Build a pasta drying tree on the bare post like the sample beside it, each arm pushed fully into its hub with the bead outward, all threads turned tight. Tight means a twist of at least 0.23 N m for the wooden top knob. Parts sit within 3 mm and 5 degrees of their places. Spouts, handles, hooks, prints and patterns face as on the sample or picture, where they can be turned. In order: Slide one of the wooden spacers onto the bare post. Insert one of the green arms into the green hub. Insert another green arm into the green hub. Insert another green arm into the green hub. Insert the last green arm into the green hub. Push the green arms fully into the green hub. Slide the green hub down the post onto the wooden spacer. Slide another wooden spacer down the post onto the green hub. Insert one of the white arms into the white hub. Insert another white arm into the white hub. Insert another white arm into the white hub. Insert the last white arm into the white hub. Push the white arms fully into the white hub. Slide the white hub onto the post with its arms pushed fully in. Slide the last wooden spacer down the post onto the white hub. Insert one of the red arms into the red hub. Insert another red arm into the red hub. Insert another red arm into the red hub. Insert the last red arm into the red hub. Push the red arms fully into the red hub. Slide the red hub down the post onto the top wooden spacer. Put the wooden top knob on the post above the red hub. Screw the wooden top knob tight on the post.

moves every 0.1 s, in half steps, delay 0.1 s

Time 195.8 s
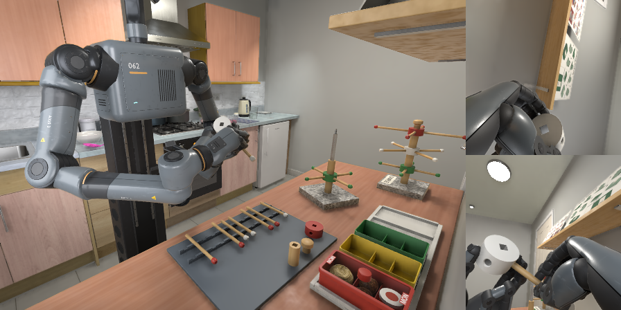C517 R504543419546537581563423499003t516537623i524556624m506556624r486543557e383555394 L493535433484414451404501529046t517490624i526428624m506428625r486457556e475551545

hold
R495494506
R493492510501500502500
R488494510502504508500
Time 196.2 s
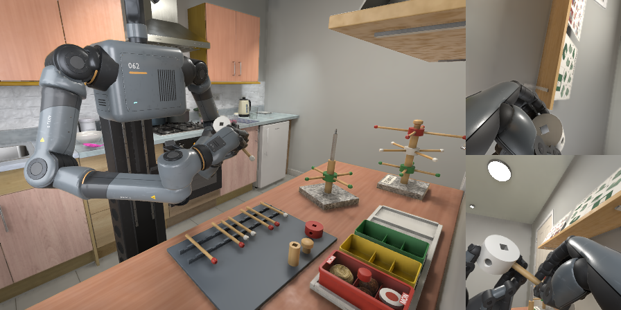C517 R503542419546537581564423499003t516537623i524556624m506556624r486543557e383555394 L493535433484414451404501529046t517490624i526428624m506428625r486457556e475551545

R486498508506510513500
R483500507506512515500
R486498508505508511500
R496494507499498498500
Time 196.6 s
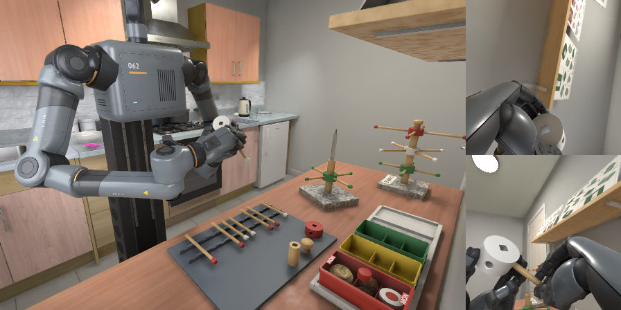C517 R501543420549539578571430491003t516537623i524556625m506556624r486543557e376554393 L493534434484414451404501529046t518490624i526428624m506428624r486457556e475551545

R505492509496486487500
R511488509494480479500
R511486509493480475500t509536480i498479489
R507486510493482477500
